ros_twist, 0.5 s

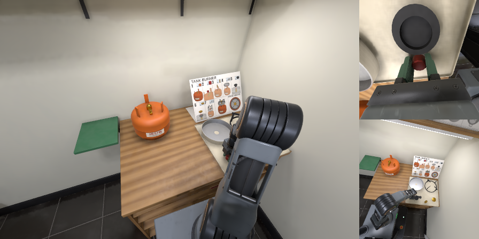R 331 -241 24, 0 0 -100, -100 -4 0, 29. Base. Camera 20 141 653, 72 -23 -66, -31 -95 0

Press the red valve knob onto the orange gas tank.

twist: {linear: {x: 0.000, y: 0.000, z: 0.086}, angular: {x: 0.00, y: 0.00, z: 0.00}}
gripper: {position: 0.017}
cmd_vel: {linear: {x: 0.000, y: 0.000}, angular: {z: 0.000}}
